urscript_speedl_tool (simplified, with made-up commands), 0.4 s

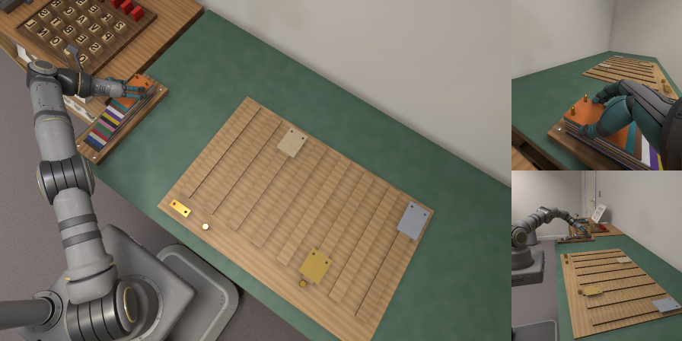R -312 783 532, 40 74 54, 87 -11 -49, 49, tips 12 7 105, 18 65 105, 4 73 105. Base. Camera 1702, 4 94 34, 100 -4 0

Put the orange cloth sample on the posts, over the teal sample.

speedl(in_tool([0.000, 0.000, 0.000, 0.00, 0.00, 0.00]), a=5)
rq_move(76)
set_thumb([0.003, -0.029, 0.000])
set_index([0.000, 0.011, 0.000])
set_middle([-0.001, 0.025, 0.002])
set_base([0.000, 0.000, 0.000])
